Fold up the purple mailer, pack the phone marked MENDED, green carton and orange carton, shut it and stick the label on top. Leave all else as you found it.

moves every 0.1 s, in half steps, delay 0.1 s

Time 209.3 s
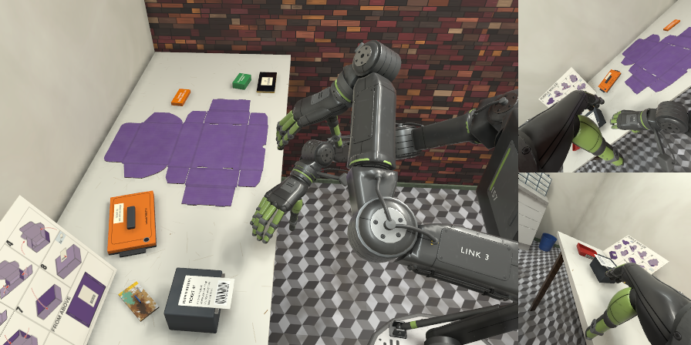C543 R507708418474590464439456434096t515488623i521606624m504606625r487607622l472604602e599692486 L524642427501600499598499481096t515512623i521394624m504394625r487393622l472396602e544628355

R498500431501488508500e479512456
R501500443500490506500e484508466
R502498457500494506500e488506474
R503498471500496503500
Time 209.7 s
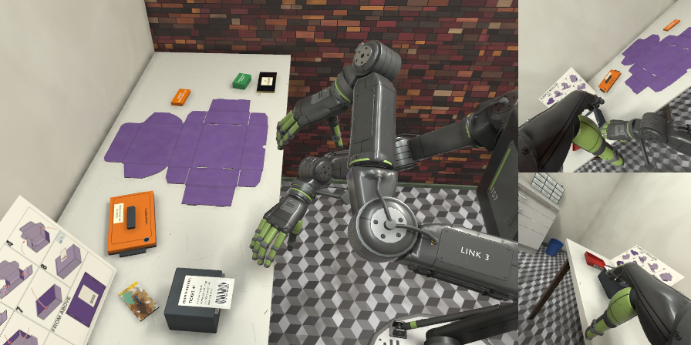C543 R506709404473589462447454429096t515488623i521606624m504606625r487607622l472604602e594695477 L524642427501600499598499481096t515512623i521394624m504394625r487393622l472396602e544628355

R503498484
hold
hold
hold
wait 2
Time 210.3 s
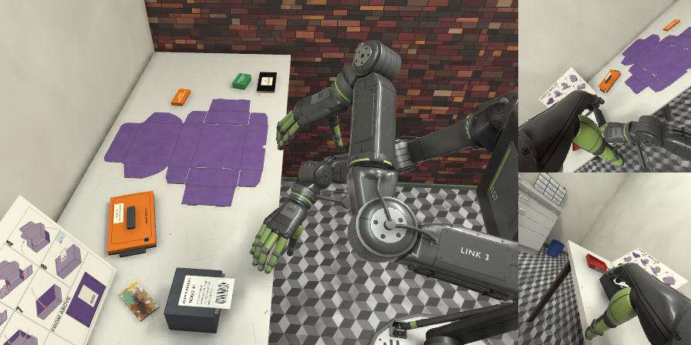C543 R506709401473588462448453428096t515488623i521606624m504606625r487607622l472604602e593695474 L524642427501600499598499481096t515512623i521394624m504394625r487393622l472396602e544628355

R504496498
hold
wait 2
L501502477512498495500e490508465
L499510455523496488500e482516428
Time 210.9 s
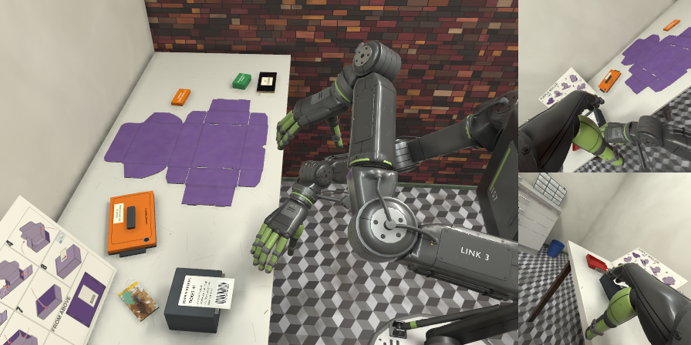C543 R507709401473588462448453428096t515488623i521606624m504606625r487607622l472604602e593695475 L524642427501600499598499481096t515512623i521394624m504394625r487393622l472396602e544628355

L495516428535494483500e483522384
L497522411545494478500e491536349
L499524405549494476500e504564346
R501494498500500503500 L500524406552494476500
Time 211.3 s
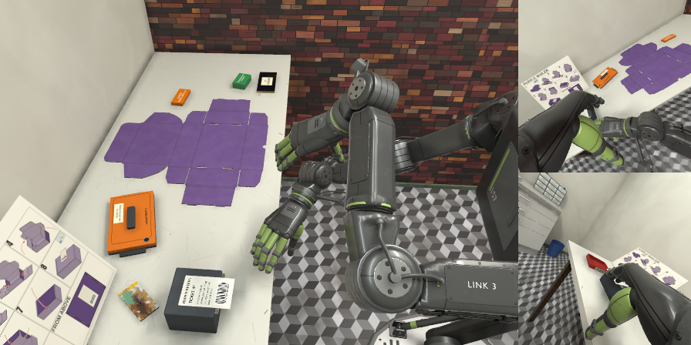C543 R507709401473588462448453428096t515488623i521606624m504606625r487607622l472604602e593695475 L524646412514595529598490484096t515512623i521394624m504394625r487393622l472396602e542637323

L499528408549494476500
L496530408549494476500
L498530409549494476500
L498530409549494476500e589582394
